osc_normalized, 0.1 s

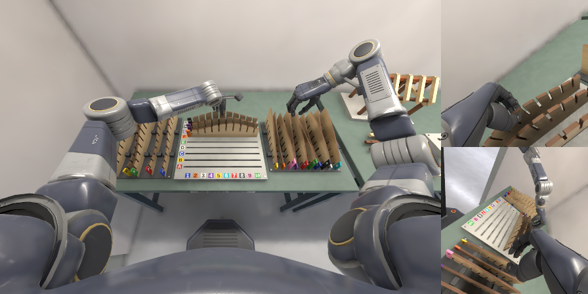R 544 -311 236, 0 0 -100, 0 100 0, 16, tips 15 32 124, 24 62 125, 6 63 125, -9 40 66, -22 39 59. L 658 -11 129, 4 -10 -99, -99 12 -5, 1, tips 15 -38 124, 21 -54 125, 4 -53 125, -12 -51 121, -28 -51 109. Base. Head 0 57. Camera 104 -1 662, 54 0 -84, 0 -100 0

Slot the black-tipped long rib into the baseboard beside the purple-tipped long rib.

[0.000, 0.000, 0.000, 0.000, 0.000, 0.000, 0.66, 0.000, 0.000, 0.000, 0.000, 0.000, 0.000, 0.000, 0.000, 0.000, 0.000, 0.000, 0.000, 0.000, 0.000, 0.000, -0.006, 0.000, 0.000, 0.000, 0.000, 0.000, 1.00, 0.000, 0.028, 0.017, -0.001, -0.018, 0.011, 0.000, 0.000, 0.000, 0.000, 0.000, 0.000, 0.000, 0.000, 0.000, 0.000, 0.000, 0.000, 0.000, 0.000]
